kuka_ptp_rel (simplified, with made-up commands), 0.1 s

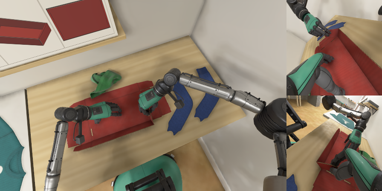R joints 75 54 -82 95 112 -64 -54, 446 -143 61, -17 0 -98, 5 100 0, 0, tips 15 38 123, 23 50 124, 7 50 125, -10 43 56, -22 42 51. L joints 42 18 -33 82 66 -83 -61, 505 48 15, 2 -3 -100, 1 100 -3, 96, tips 16 11 122, 21 -106 124, 4 -106 125, -13 -107 122, -28 -104 102. Torso joints 240. Base. Camera 300 -54 676, 35 -14 -93, -38 -93 0

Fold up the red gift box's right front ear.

R: PTP_REL {A1 -0.06, A2 -2.53, A3 0.05, A4 -4.50, A5 1.80, A6 -3.10, A7 -0.62}
L: GRIP(86.9)
